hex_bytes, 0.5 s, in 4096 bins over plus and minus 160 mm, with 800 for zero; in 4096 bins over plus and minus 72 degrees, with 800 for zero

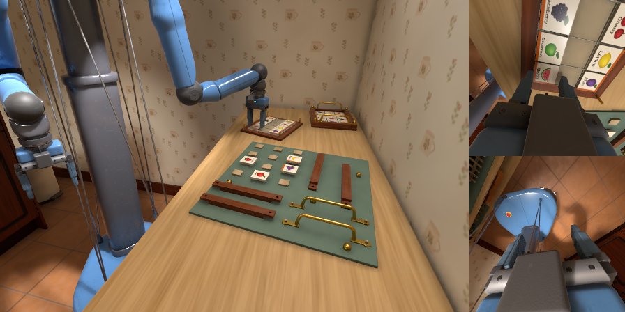R -500 397 606, 0 100 0, -77 0 -63, 94. L 102 394 1135, -1 100 0, 83 0 -56, 53. Base. Camera 1233, 0 44 90, 100 0 0

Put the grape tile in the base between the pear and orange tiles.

80080080080080080000042CBD66D78028077B066B800800800
